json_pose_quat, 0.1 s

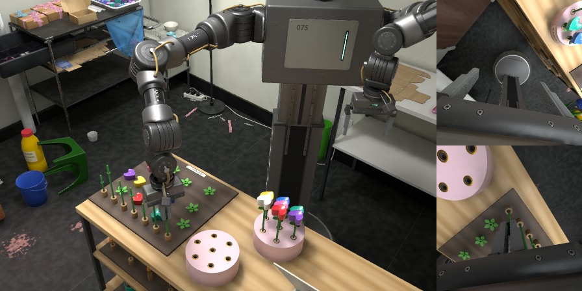R 562 -450 123, 0 0 -100, 50 -87 0, 6. L 365 131 321, 0 0 -100, 0 -100 0, 110. Camera 1430 -232 1043, -80 -6 -60, -7 100 0
{"right": {"position": [0.562, -0.450, 0.123], "rotation": [0.001, 0.966, 0.259, -0.002], "gripper": 0.006}, "left": {"position": [0.365, 0.131, 0.321], "rotation": [0.000, 1.000, 0.001, 0.000], "gripper": 0.110}}

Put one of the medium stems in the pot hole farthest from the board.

{"right": {"position": [0.562, -0.451, 0.133]}, "left": {"rotation": [0.001, 1.000, 0.001, 0.000]}}
